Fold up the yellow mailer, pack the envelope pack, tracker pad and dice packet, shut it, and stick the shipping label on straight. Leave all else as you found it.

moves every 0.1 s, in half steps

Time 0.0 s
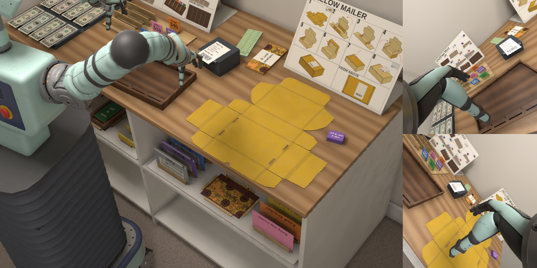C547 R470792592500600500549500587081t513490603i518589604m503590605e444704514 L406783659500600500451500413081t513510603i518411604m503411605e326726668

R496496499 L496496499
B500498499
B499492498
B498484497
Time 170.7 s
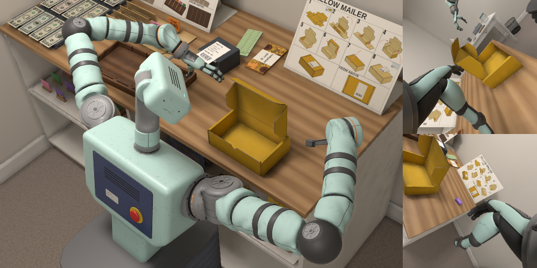C547 R571794505500600500530500595056t513505604i518574605m503573605e544758413 L482817617533594500419528551081t513531589i517390590m503389591e386756608

L593420582528474452500e532510512
L594408601531466449500e536514513
L584398619535456450500e538518514
L567396633534444458500e538522514
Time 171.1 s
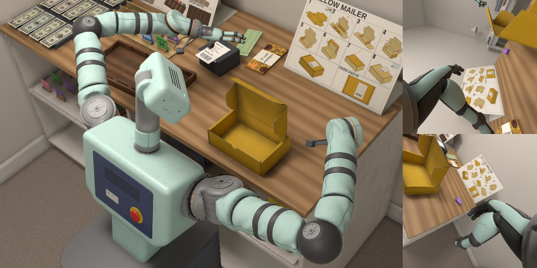C547 R571794505500600500530500595056t513505604i518574605m503573605e544758413 L503797641559574532421547539081t513531589i517390590m503389591e393757610

L543406642529436467500e539530515
L516426641521432479500e543532516
R496498499 L489458633508432494500e539536515
L471494617494436511500e542548513
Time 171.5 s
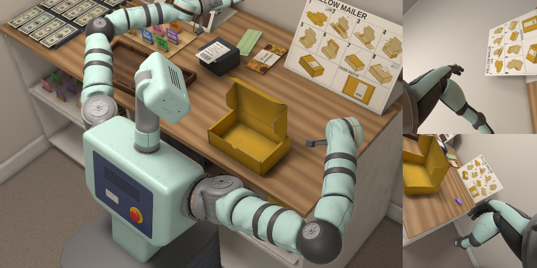C547 R571794505500600500530500595056t513505604i518574605m503573605e544758413 L507782673543559568416554506081t513531589i517390590m503389591e402762613

L461528590479446525500e543548511
L454556559467462531500e539546508
L446570531459478535500e534544507
L434554515457492537500e524530503
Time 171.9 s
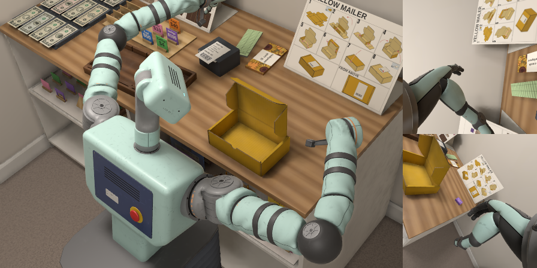C547 R571794505500600500530500595056t513505604i518574605m503573605e543757412 L496794687508580559409531471081t513531589i517390590m503389591e409772615

L431530499456504534500e519516500
L437518482458518526500e515512500
L448512471462528519500e515512499
L460506468469532511500e518508502
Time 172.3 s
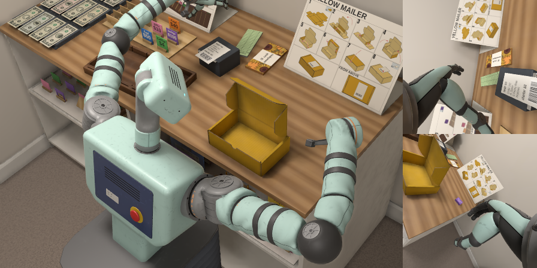C547 R571794505500600500530500595056t513505604i518574605m503573605e543758412 L482800683495595531403503477081t513531589i517390590m503389591e411775616

L469502471475532505500e515508499
L478498476483528501500
L485498481488520498500
L492498487494510500500
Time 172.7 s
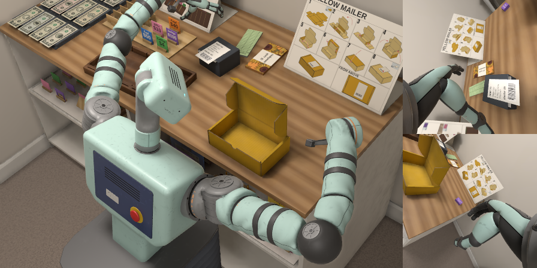C547 R571794505500600500530500595056t513505604i518574605m503573605e543758412 L478801678500598519400500498081t513531589i517390590m503389591e412776616

L495498494497504501500
hold
hold
hold
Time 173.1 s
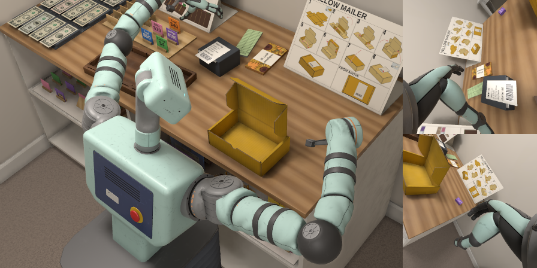C547 R571794505500600500530500595056t513505604i518574605m503573605e543758412 L478801677500598517400500500081t513531589i517390590m503389591e413776616

B500503497
B498510490
B495519480
B493529470
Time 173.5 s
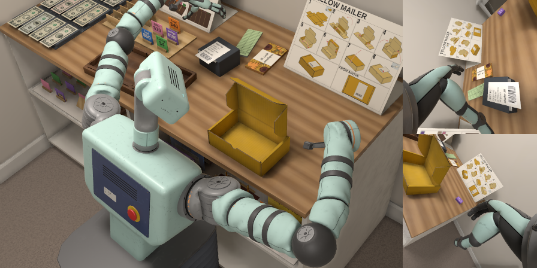C547 R569794502499600500534500594056t513505604i518574605m503573605e537758411 L481801677500598518400499503081t513531589i517390590m503389591e413776619

B492538461
B491546454
B490553447
B489558441
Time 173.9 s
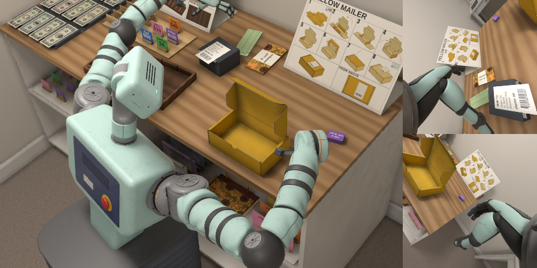C547 R552794494500600500546500589056t513505604i518574605m503573605e509758408 L490801680503598517402499517081t513531589i517390590m503389591e415776631

B489562437
B489564435
B488565434
B488565434
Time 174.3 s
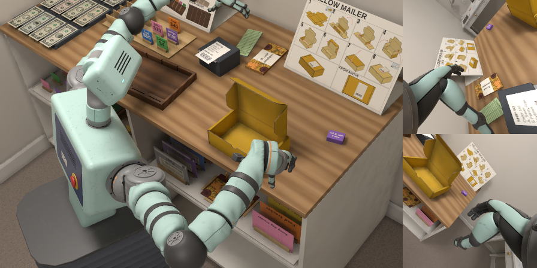C547 R531794487500600500561500579056t513505604i518574605m503573605e468758411 L502801681505598517406499534081t513531589i517390590m503389591e421776648

B489563436
B490559440
B490553446
B491547452
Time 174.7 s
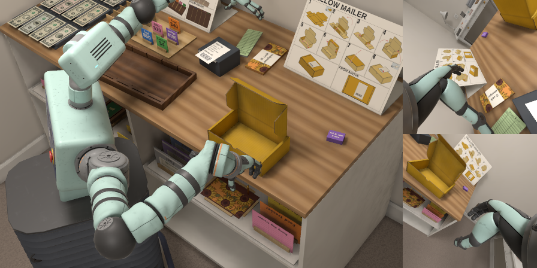C547 R504793484500600500577500564056t513505604i518574605m503573605e432758421 L517801680509599515415500553081t513531589i517390590m503389591e430776662

B492539460
B493531468
L497494495 B495522478
B498512488
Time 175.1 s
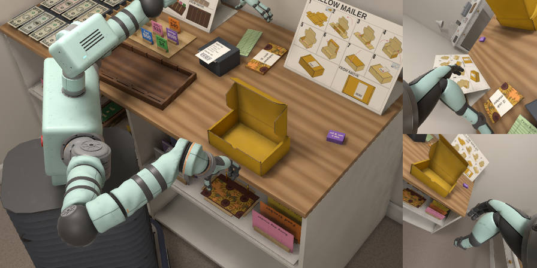C547 R491793485500600500583500556056t513505604i518574605m503573605e413758429 L524801678510599514421500562081t513531589i517390590m503389591e435776669

hold
hold
hold
hold
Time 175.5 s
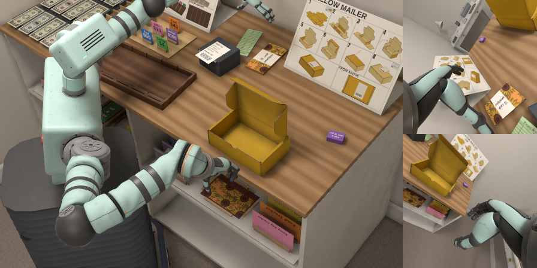C547 R491794484499600500583501556056t513505604i518574605m503573605e412758429 L525801677510598514422499562081t513531589i517390590m503389591e436776670

hold
hold
hold
hold
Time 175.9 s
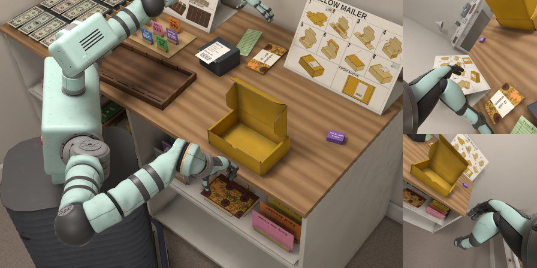C547 R491794485500600500583500556056t513505604i518574605m503573605e412758429 L525801678510598514422500562081t513531589i517390590m503389591e436776670

hold
hold
R497502501 L496502501
R500516500e507508504 L498518499e511534497
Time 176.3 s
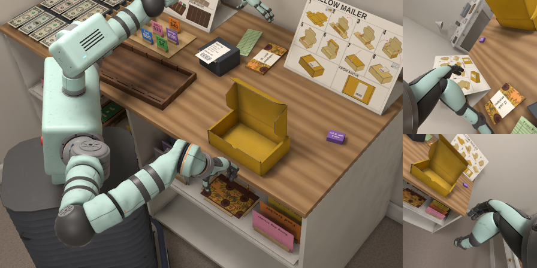C547 R491794484500600500583500556056t513505604i518574605m503573605e412758429 L525801678510598514422499562081t513531589i517390590m503389591e436776670

R502532501499500502500e505516510 L500538500499500502500e516562501
R504546501e502524513 L502552501e516574509
R504550501e498526514 L502552501e511576512
R497540501e496524513 L497540501500500500500e508564513
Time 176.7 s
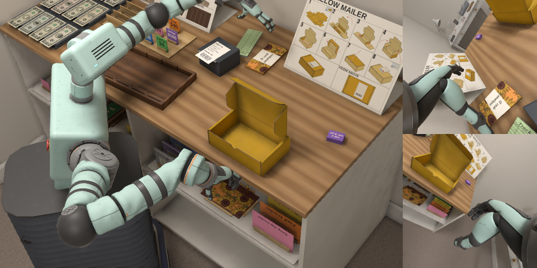C547 R492803484498600499583502556056t513505604i518574605m503573605e412762432 L526811678509599514422499562081t513531589i517390590m503389591e438792672

R494534500e496524513 L494532500e509556511
R494528498e500526515 L494528498e510554509
R496530499e500528515 L496528499e512552510
R496530499e497530516 L496528499e509552511
